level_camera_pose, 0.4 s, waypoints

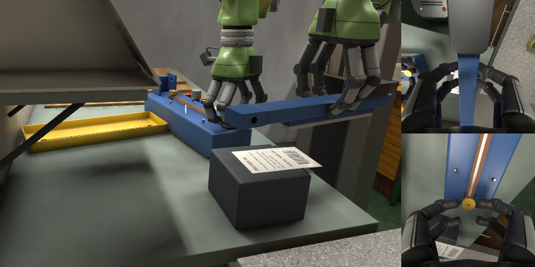R 78 218 647, 6 100 -6, 70 0 72, 28, tips 18 -22 131, 18 22 131, -18 21 130, -18 -21 131. L 203 132 518, 0 100 0, 52 0 -86, 29, tips 18 22 146, 18 -23 146, -18 -23 146, -18 22 146. Base. Camera 292, 2 35 94, 100 -5 0
R520554412506600494570500572028t500500500i500500500m500500500r500500500 L551533379500600500552500414029t500500500i500500500m500500500r500500500 B500500500

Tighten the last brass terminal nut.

R521555416509600502481500598028m500499500 L551533380500600500552500414014t500467483i501546472m501546472r501454471
